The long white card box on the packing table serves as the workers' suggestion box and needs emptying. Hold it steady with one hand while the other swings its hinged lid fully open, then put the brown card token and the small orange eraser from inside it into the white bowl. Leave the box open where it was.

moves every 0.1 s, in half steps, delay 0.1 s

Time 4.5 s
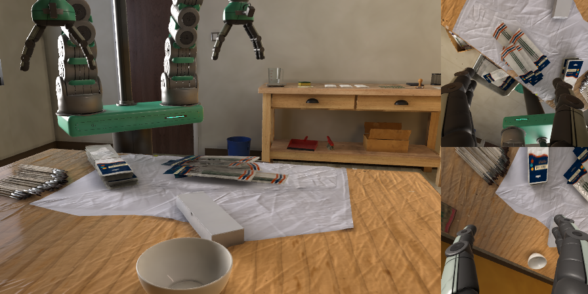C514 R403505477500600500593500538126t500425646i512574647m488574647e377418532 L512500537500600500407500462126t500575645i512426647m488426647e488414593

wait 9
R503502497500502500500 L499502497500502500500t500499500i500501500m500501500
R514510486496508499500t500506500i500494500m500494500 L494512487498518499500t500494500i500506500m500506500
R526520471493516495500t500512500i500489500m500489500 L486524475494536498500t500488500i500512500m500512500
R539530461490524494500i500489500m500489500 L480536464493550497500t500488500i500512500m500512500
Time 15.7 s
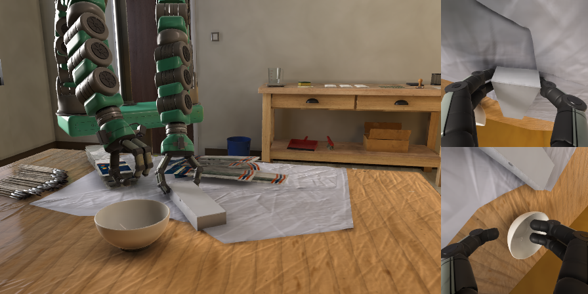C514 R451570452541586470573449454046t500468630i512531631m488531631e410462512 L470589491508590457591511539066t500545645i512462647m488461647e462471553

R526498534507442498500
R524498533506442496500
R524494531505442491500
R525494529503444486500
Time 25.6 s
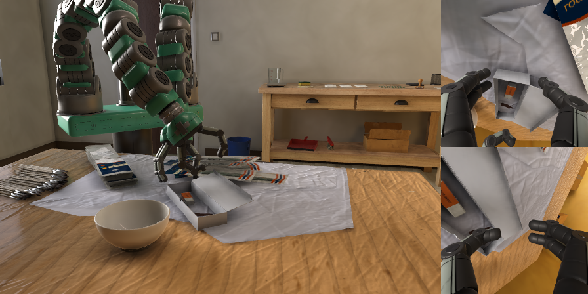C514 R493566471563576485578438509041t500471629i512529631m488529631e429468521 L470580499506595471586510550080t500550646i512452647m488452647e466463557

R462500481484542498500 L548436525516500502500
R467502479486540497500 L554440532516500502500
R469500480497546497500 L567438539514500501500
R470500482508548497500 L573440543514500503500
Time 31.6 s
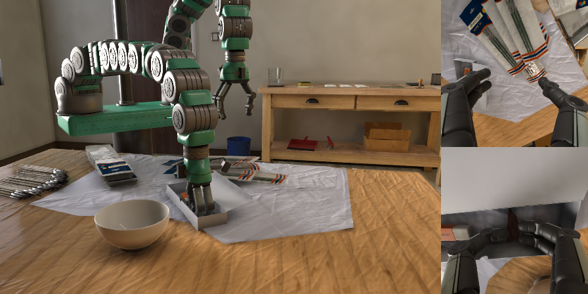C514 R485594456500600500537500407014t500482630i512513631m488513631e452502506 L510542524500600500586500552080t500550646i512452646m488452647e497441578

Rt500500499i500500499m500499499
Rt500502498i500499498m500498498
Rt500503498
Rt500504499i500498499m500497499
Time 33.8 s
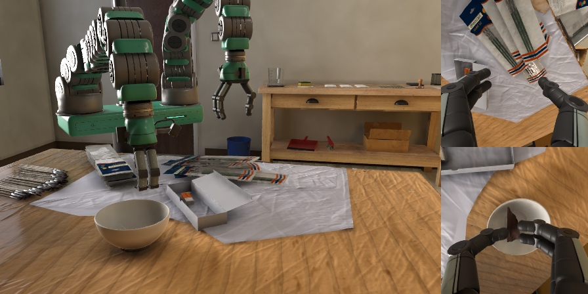C514 R458567429505599490537489408014t500482629i512513630m488514631e431489494 L510542524500600500586500552080t500550646i512452646m488452647e497441578

R484510485
R496504494
hold
hold
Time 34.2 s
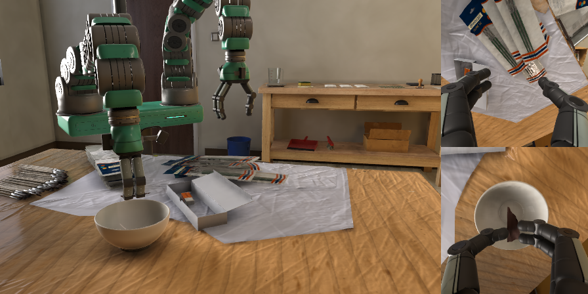C514 R454569424506599489537488408014t500482629i512513630m488514631e428494491 L510542524500600500586500552080t500550646i512452646m488452647e497441578

R503526497i500497499m500495498
R504556495t500505498i500496499
R505568493m500494497
R505562493t500506497i500495498e505560493
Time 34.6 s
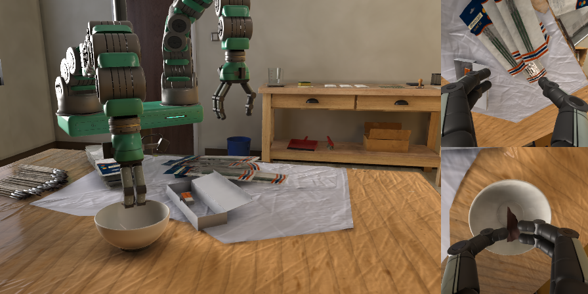C514 R454575424505599489537488408013t500482630i512512631m488513631e428498490 L510542524500600500586500552080t500550646i512452646m488452647e497441578

R501552496m500493497
R501536496
R501532498
R500530500t500504498i500497499m500495498
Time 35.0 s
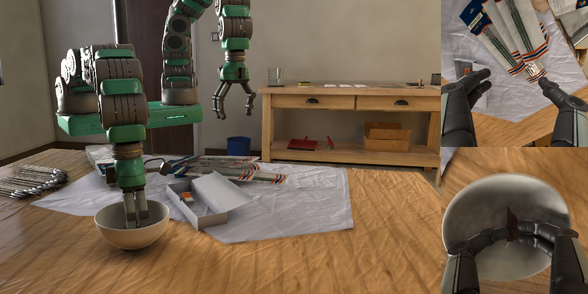C514 R455586423505599489537488408013t500482630i512512631m488513631e429509489 L510542524500600500586500552080t500550646i512452646m488452647e497441578

R500520500t500501499i500499499m500498499
R500506500t500499500i500501500m500501500
Rt500498500i500502500m500502500
R500496500t500497500i500503500m500503500
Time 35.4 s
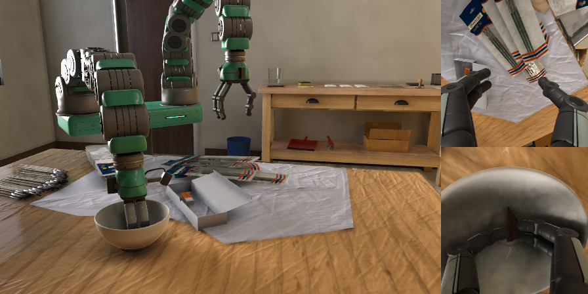C514 R455590423505599489537488408014t500482630i512512631m488513631e429511488 L510542524500600500586500552080t500550646i512452646m488452647e497441578

R501472498t500497500i500503500m500503500
R500444500t500496500i500504500m500504500
R502426505t500499500i500504500
R506424511t500501500
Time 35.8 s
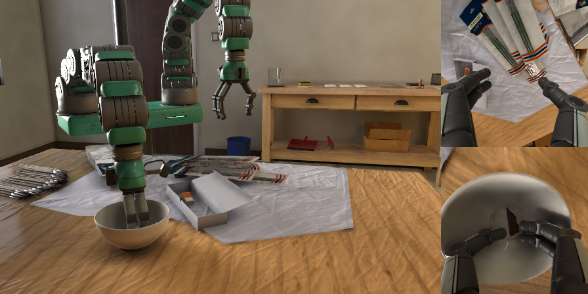C514 R455584422506599489537488408020t500479630i512515631m488516631e429507489 L510542524500600500586500552080t500550646i512452646m488452647e497441578

R508432512m500501499
R506454511
R503476508
hold
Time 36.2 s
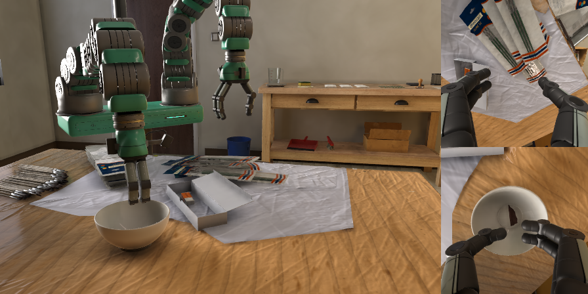C514 R456570425506599489537488408022t500480630i512518631m488518631e429495491 L510542524500600500586500552080t500550646i512452646m488452647e497441578

hold
hold
hold
Rt500494506i500507506m500507506
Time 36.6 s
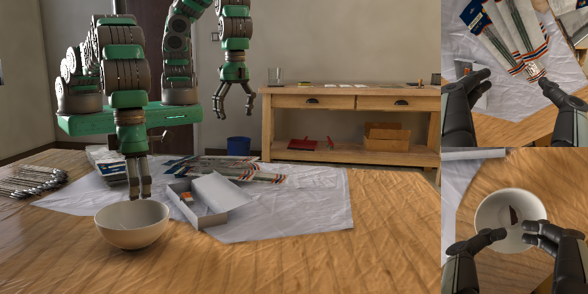C514 R456569425506599489537488408022t500480630i512518631m488518631e430494491 L510542524500600500586500552080t500550646i512452646m488452647e497441578

Rt500478516i500523515m500523516
Rt500459517i500543516m500543517
Rt500457511i500548510m500548510
Rt500468503
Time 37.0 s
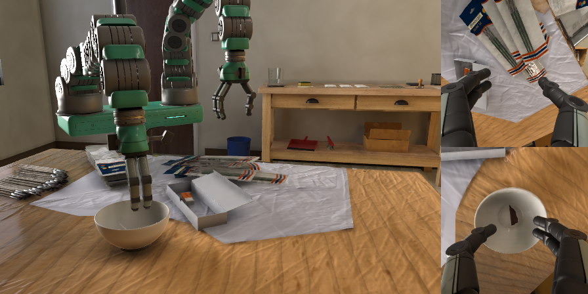C514 R456569425506599489537488408094t500445648i512556649m488556649e430494491 L510542524500600500586500552080t500550646i512452646m488452647e497441578

Rt500480498i500518498m500518498
hold
Rm500502499
R501498503t500502499i500498499m500498499
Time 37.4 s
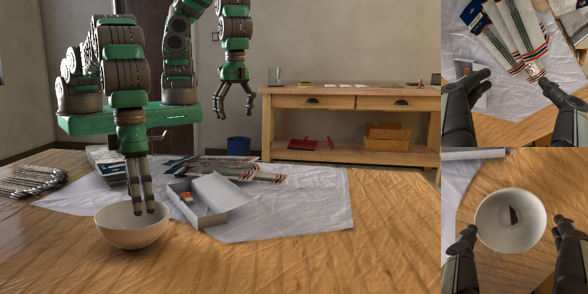C514 R456569425506599489537488408126t500425646i512574647m488574647e430494491 L510542524500600500586500552080t500550646i512452646m488452647e497441578

R509488521t500508500i500492500m500492500e511470521
R516480543t500511500i500489500m500489500e516438536
R523476563t500511500i500489500m500489500
R526474577501500503500t500508499i500489499m500489499 L500500500
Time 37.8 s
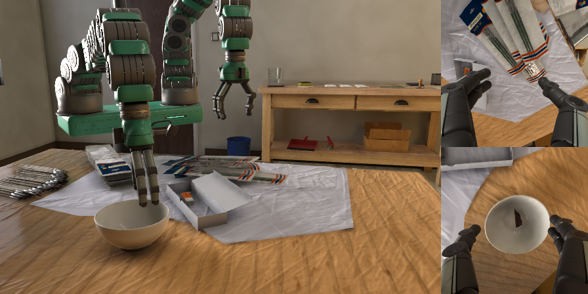C514 R459566433506599489537487408110t500436646i512563647m488563647e432482498 L510542524500600500586500552080t500550646i512452646m488452647e497441578

R530478589505498504500t500506499i500489499m500489499
R535490599510498506500t500505500i500489500m500489500
R539500603512498507500t500506500i500488500m500488500
R537514604513496505500t500507500i500494500m500494500
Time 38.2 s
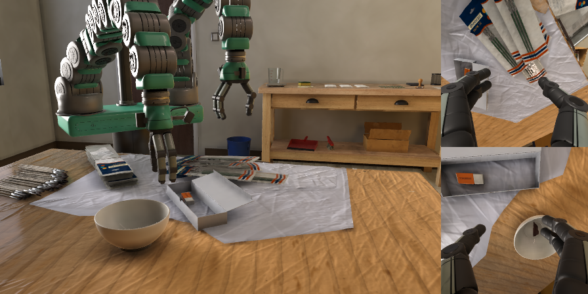C514 R467563455502600494538494408090t500443646i512550647m488550647e435469509 L510542524500600500586500552080t500550646i512452646m488452647e497441578

R534516595511496504500t500508500i500495500m500495500
R528522582t500509500i500497500m500497500
R524520565506500502500t500501500i500498500m500499500
R518514548t500501500i500495500m500495500
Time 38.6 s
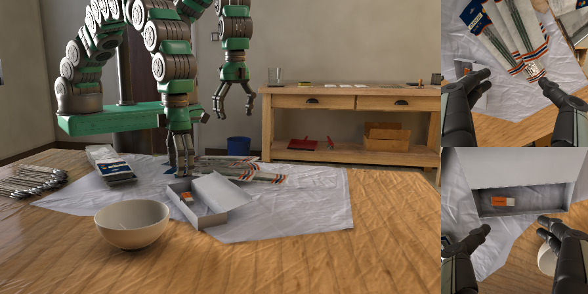C514 R474567473500600499540499408076t500452646i512545646m488545646e440465516 L510542524500600500586500552080t500550646i512452646m488452647e497441578

R511512532t500500499i500499500m500498500
Rt500505500i500499500m500499500
R501502503t500502500i500499500m500499500
Rt500505500i500496500m500496500
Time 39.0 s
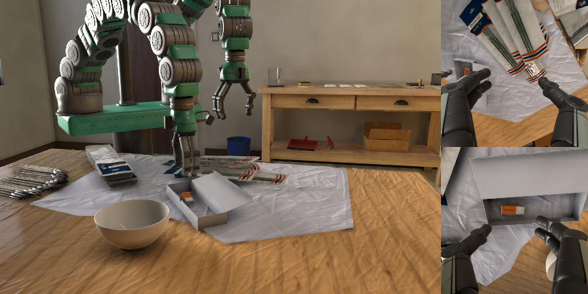C514 R475569477500600500540500408073t500453645i512543646m488543646e441465518 L510542524500600500586500552080t500550646i512452646m488452647e497441578

Rt500502500i500501500m500501500
R502510501500504500500i500501500m500501500
R507534505500512500500
R509554505500516500500
R507564505498512499500
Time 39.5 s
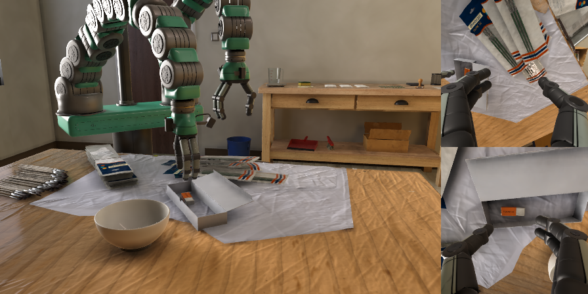C514 R476572478500600500536500407070t500455645i512543646m488543646e442467518 L510542524500600500586500552080t500550646i512452646m488452647e497441578

R503560503498506499500
R501550503
R501536498
R501526498
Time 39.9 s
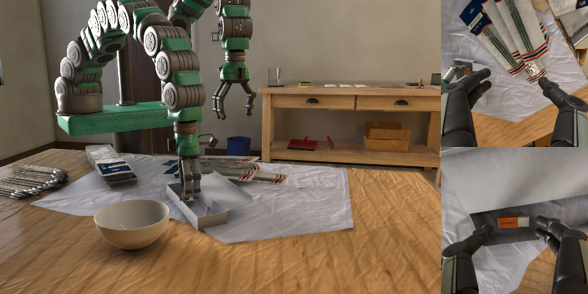C514 R477585479500600500531500405071t500455646i512543646m488543646e445476517 L510542524500600500586500552080t500550646i512452646m488452647e497441578

R500518500t500504500i500495500m500495500
Rt500505500
R500502500t500505500i500495500m500495500
Rt500505500i500495500m500495500
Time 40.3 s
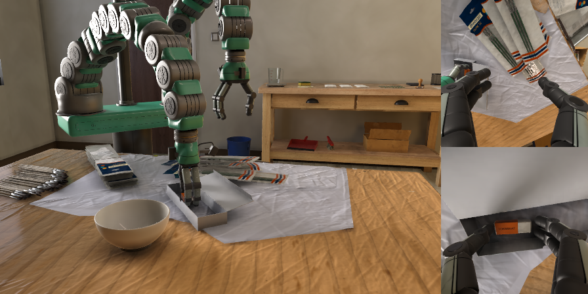C514 R477589478500600500531500405065t500458646i512540646m488540646e445479516 L510542524500600500586500552080t500550646i512452646m488452647e497441578

Rt500505500i500495500m500495500
Rt500501500
Rt500503500i500498500m500498500
Rt500507499i500496500m500496500
Rt500510498i500494499m500494499
hold
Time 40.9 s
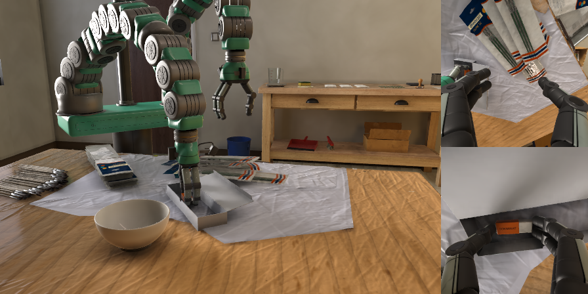C514 R477589478500600500531500405059t500461646i512537647m488537647e445479516 L510542524500600500586500552080t500550646i512452646m488452647e497441578

Rt500510499i500492499m500492499
R500498500t500509499
R500488500
R500478500
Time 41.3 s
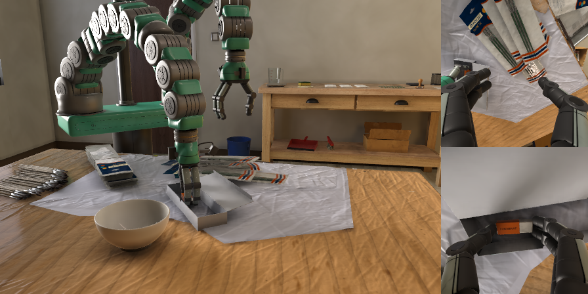C514 R477589479500600500531500405058t500462645i512537646m488537646e445479516 L510542524500600500586500552080t500550646i512452646m488452647e497441578

R500474500
R501466498
R501452498
R497440490
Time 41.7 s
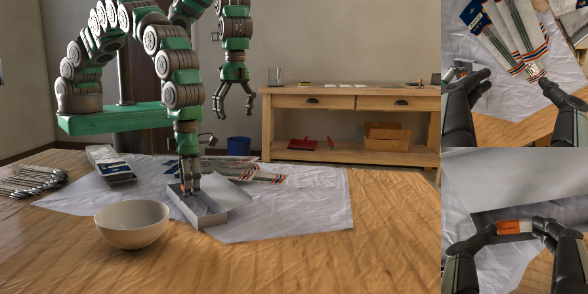C514 R477582478500600500531500405057t500462645i512537646m488537647e444474517 L510542524500600500586500552080t500550646i512452646m488452647e497441578

R489432472
R479432449
R468440423498500499500
R458454402494500498500
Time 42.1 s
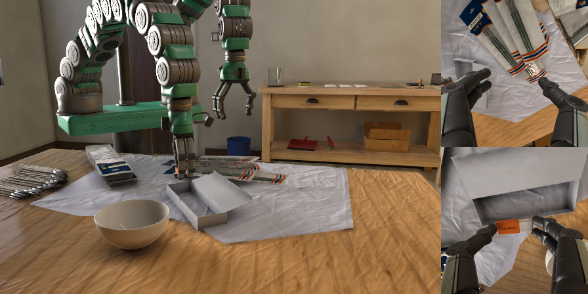C514 R473567470500600500531499405057t500462645i512537646m488537647e440467516 L510542524500600500586500552080t500550646i512452646m488452647e497441578

R453476389491500496500
R450494386489500496500
R450504386489500496500
R454506392491500496500
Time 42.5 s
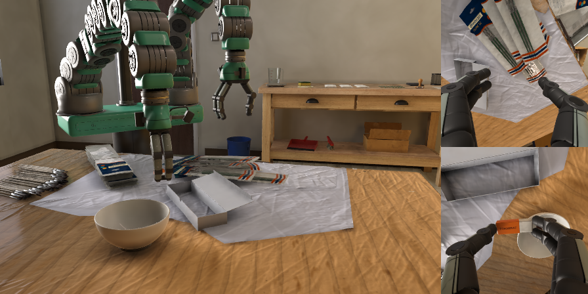C514 R463562446503600493531492405057t500462645i512537646m488537647e434471505 L510542524500600500586500552080t500550646i512452646m488452647e497441578

R461512408493500497500
R469516424
R478516446e481554460
R486514465
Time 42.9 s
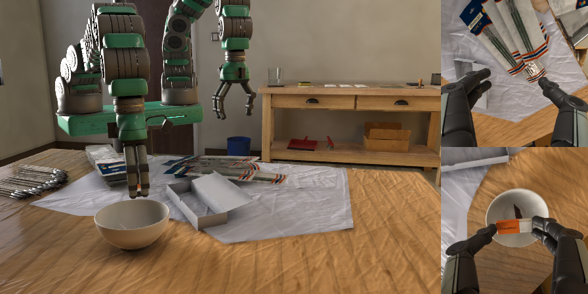C514 R455565427505599490531489406057t500462645i512537646m488537647e430486494 L510542524500600500586500552080t500550646i512452646m488452647e497441578

hold
hold
hold
hold
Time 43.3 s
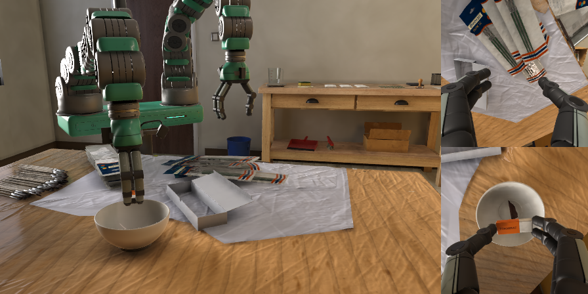C514 R454566424505599489531488406057t500462645i512537646m488537647e428492490 L510542524500600500586500552080t500550646i512452646m488452647e497441578

R498526495 L490506492500490500500t500495500i500505500m500504500
R497550490 L479512483500478500500t500489500i500510500m500510500
R497558490 L469516475500468500500t500488500i500512500m500512500
R500550494 L463518473500462500500t500491500i500512500m500512500
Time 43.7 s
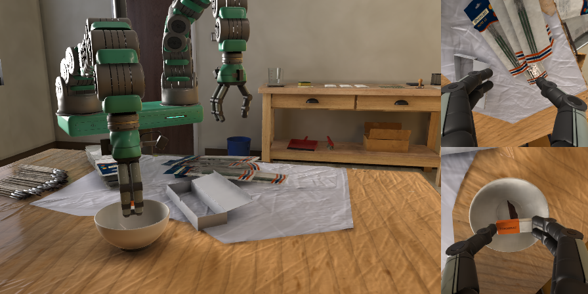C514 R453573423505599489531488405057t500462645i512537646m488537647e427496489 L507544522500600500579500561068t500543646i512458647m488457647e496442576

R501542496 L460520470500458500500t500490500i500512500m500512500
R501534498 L457522468500456500500t500489500i500512500m500512500
R501528498 L457524468500454500500t500488500i500512500m500512500
R500524500t500507499i500494499m500494499 L457524468500454500500t500488500i500507500m500511500
